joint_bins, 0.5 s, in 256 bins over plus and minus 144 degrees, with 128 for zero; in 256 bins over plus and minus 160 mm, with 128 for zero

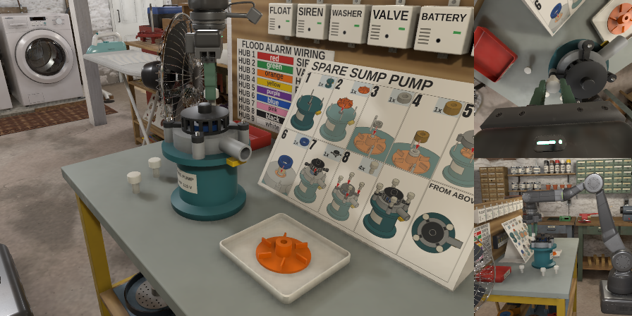R joints 2 28 65 0 87 37, 575 -79 214, 0 0 -100, -63 -78 0, 28. Torso joints 382. Base. Camera 156 -691 396, 57 72 -41, 78 -62 -1

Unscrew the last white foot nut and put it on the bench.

128 128 128 128 128 75 42 128 128 128 128
